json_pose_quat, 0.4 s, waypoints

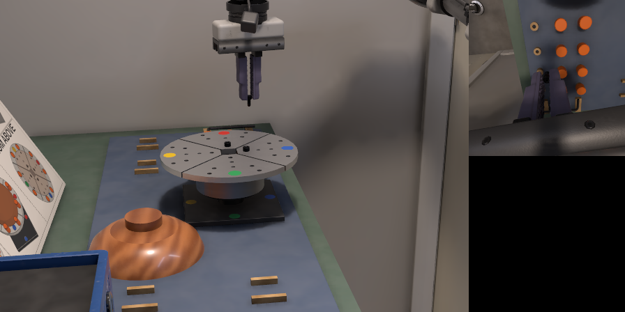R 637 -202 131, 0 0 -100, 96 30 1, 9. Camera 589 959 446, 6 -94 -35, -100 -6 -3
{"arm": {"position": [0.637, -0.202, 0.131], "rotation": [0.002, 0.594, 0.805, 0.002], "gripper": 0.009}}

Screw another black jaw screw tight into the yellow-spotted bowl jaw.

{"arm": {"position": [0.655, -0.123, 0.142], "rotation": [0.002, 0.268, 0.963, 0.001], "gripper": 0.000}}
